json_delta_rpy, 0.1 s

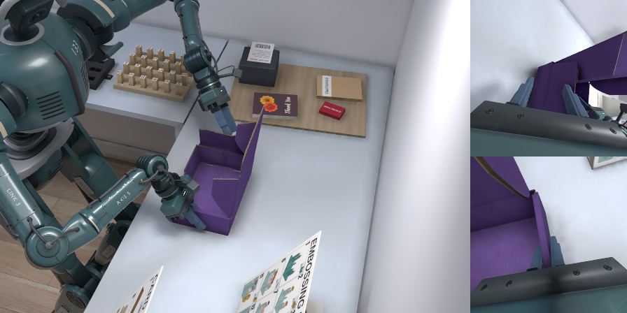R 491 -13 25, 56 10 -82, 17 -99 -1, 9. L 447 244 119, 65 -32 -69, 14 -84 52, 58. Base. Camera 942 -793 1170, -30 64 -71, 90 44 2

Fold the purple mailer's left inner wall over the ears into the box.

{"right": {"grip": 0.00}, "left": {"position": {"x": 1.8, "y": -8.9, "z": -9.1}, "rotation": {"roll": -0.8, "pitch": -0.1, "yaw": 0.3}, "grip": 0.53}}
